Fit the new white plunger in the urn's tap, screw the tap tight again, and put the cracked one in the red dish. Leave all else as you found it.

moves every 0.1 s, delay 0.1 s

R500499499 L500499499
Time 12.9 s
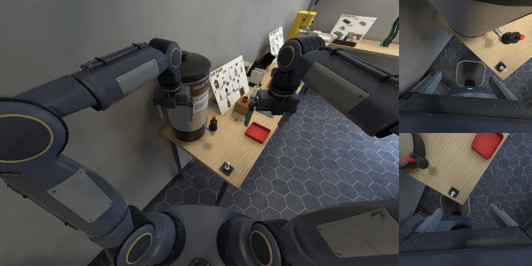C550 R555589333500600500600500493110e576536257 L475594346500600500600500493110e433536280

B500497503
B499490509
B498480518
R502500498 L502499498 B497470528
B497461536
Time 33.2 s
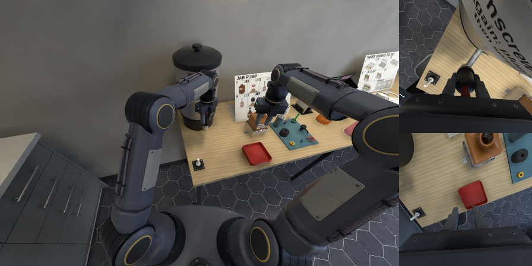C550 R569613356500600500600500493032e577542279 L507629378500600500566500575036e468555311

L498499498500445500500
L498499498500444500500
L498499498500445501500
L498499498500458501511
L498499498500480500500
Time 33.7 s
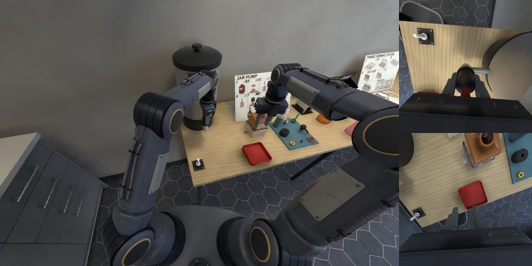C550 R569613356500600500600500493032e577542279 L507629378500600500468500595036e474555308

hold
hold
hold
hold
L500499499500513500500
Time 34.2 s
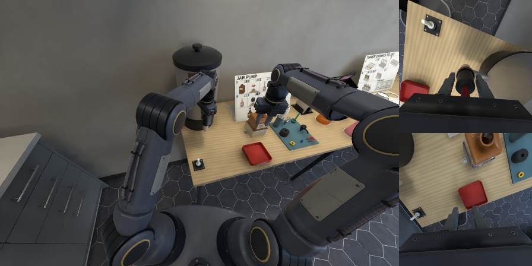C550 R569613356500600500600500493032e577542279 L506628378500600500451500587047e476554307

L499499499500535500500
L498499500500549500500
L499500500500554500500
L500499499500555500500
L499499499500554500500
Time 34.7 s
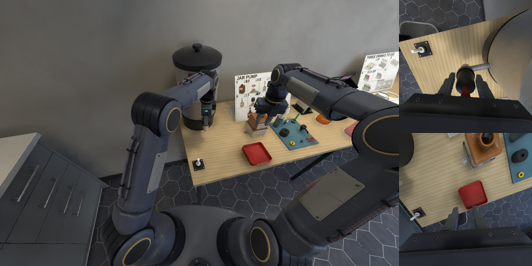C550 R569613356500600500600500493032e577542279 L507629378500600500516500599047e472555309

L499499499500555500500
L499500499500554500500
L499500499500555500500
L499499499500554500500
L499499499500555500500
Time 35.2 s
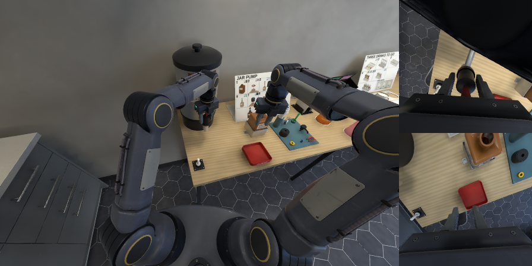C550 R569613356500600500600500493032e577542279 L507629378500600500593500536047e466556312

L500499499500556500500
L500499499500555500500
L499499499500555500500
L499500499500555500500
L499500498500554500500
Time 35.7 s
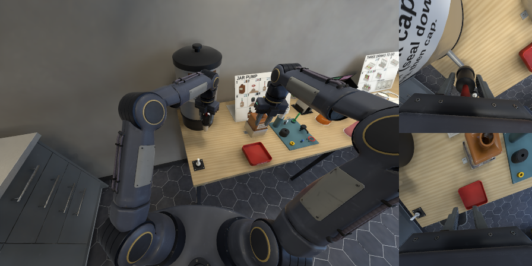C550 R569613356500600500600500493032e577542279 L507628378500600500578500437047e461557315

L500499498500554500500
L499499499500554500500
L499499499500543500500
L500499499500520500500
hold
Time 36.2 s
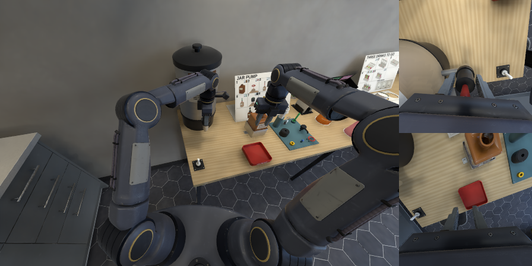C550 R569613356500600500600500493032e577542279 L507628378500600500492500400047e457559318

L499500499
L499500499500499500460
L499499499500499500460
L499499499500500500460
hold
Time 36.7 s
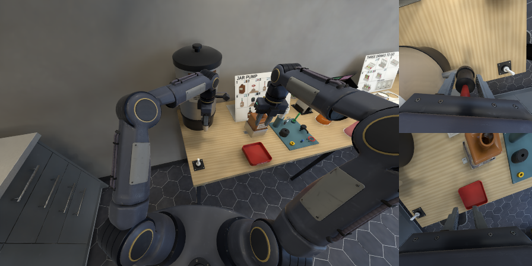C550 R569613356500600500600500493032e577542279 L507628378500600500488500401047e457560318

hold
L499500498500500500463
hold
hold
L499500498500487500500
L499500498500465500500
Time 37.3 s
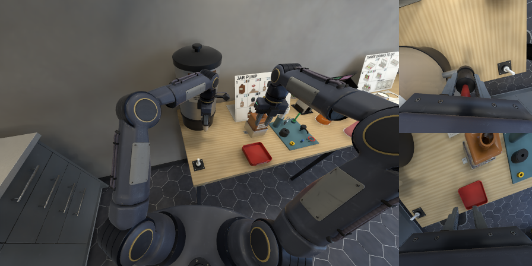C550 R569613356500600500600500493032e577542279 L507628378500600500488500401036e457560318

L499499498500450500500
L499499499500446500500
L499499499500444500500
L499499499500444500500
L499499499500446500500
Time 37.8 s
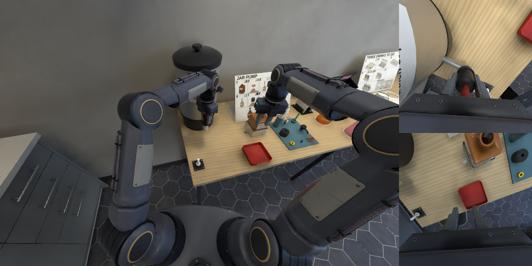C550 R569613356500600500600500493032e577542279 L507628378500600500568500427036e461557316

L499499499500444500500
L499499499500445500500
L499499499500446500500
L498499499500445500500
L498499499500445500500
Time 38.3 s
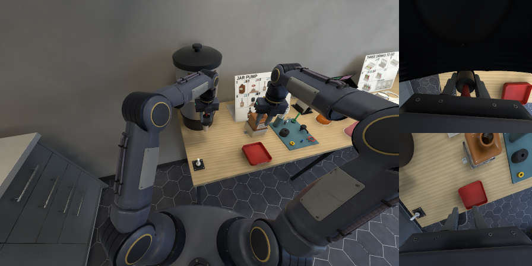C550 R569613356500600500600500493032e577542279 L507628378500600500598500522036e466556312

L498499499500446500500
L498499499500446500500e508501497
L498499498500445500500
L498499498500445500500
L498499498500446500500
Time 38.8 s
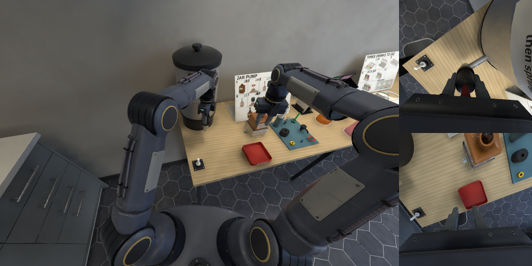C550 R569613356500600500600500493032e577542279 L507628378500600500529500596036e471554309

L498499498500444500500
L498499498500457500500
L498500498500480500500
hold
hold
